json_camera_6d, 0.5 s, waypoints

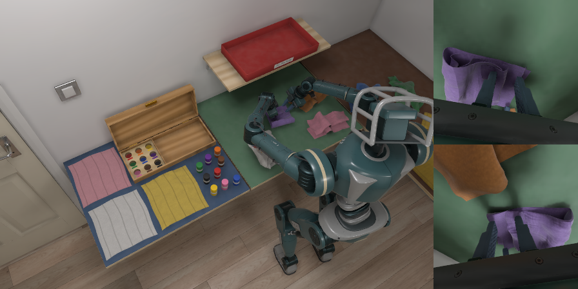R 382 -205 1971, -40 49 77, 41 85 -33, 30. L 296 -170 1950, 23 27 93, -40 -85 35, 30. Base. Camera 1570, 2 -54 -84
{"right": {"position": [0.382, -0.205, 1.971], "rotation": [0.818, -0.186, 0.544, 0.410, 0.852, -0.326], "gripper": 0.030}, "left": {"position": [0.296, -0.170, 1.950], "rotation": [-0.887, 0.454, 0.089, -0.399, -0.848, 0.348], "gripper": 0.030}, "base": [0.000, 0.000, 0.000]}

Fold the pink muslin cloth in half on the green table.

{"right": {"position": [0.381, -0.228, 1.949], "rotation": [0.799, -0.226, 0.558, 0.393, 0.898, -0.199], "gripper": 0.030}, "left": {"position": [0.290, -0.192, 1.927], "rotation": [-0.908, 0.408, 0.101, -0.381, -0.900, 0.211], "gripper": 0.030}, "base": [0.000, 0.000, 0.000]}
